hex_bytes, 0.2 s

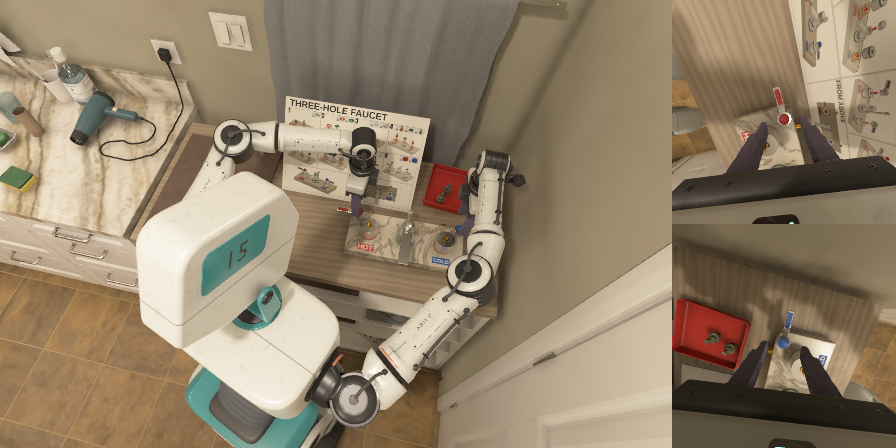R 351 1010 593, -1 100 0, -12 0 -99, 59. L 58 1010 656, 0 100 0, 32 0 95, 59. Base. Camera 1115, -1 86 50, 100 1 0

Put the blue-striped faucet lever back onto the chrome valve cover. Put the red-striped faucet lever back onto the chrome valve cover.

8127F986680080080089480B80C8738058027E889E800800800
